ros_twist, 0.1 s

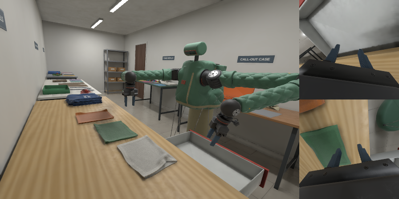R 762 1 964, 1 0 -100, -100 0 -1, 50. L 533 558 886, 7 -29 -95, 62 76 -18, 57. Base. Camera 1214 944 1264, -54 -81 -24, -84 55 6

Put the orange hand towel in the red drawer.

right_twist: {linear: {x: 0.000, y: 0.000, z: 0.000}, angular: {x: 0.00, y: 0.00, z: 0.00}}
right_gripper: {position: 0.050}
left_twist: {linear: {x: 0.071, y: -0.083, z: -0.010}, angular: {x: -0.04, y: -0.01, z: -0.22}}
left_gripper: {position: 0.057}
cmd_vel: {linear: {x: 0.000, y: 0.000}, angular: {z: 0.00}}
